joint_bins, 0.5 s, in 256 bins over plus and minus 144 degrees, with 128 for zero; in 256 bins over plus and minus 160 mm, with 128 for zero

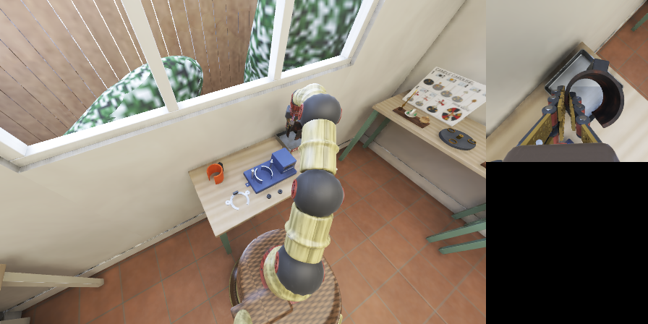R joints 33 39 23 60 0 39 5, 726 -444 160, 26 -18 -95, -60 -80 -2, 6. Torso joints 257. Camera 50 157 920, 55 -22 -80, -38 -93 0

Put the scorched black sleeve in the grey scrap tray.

128 130 129 127 128 126 128 1 128
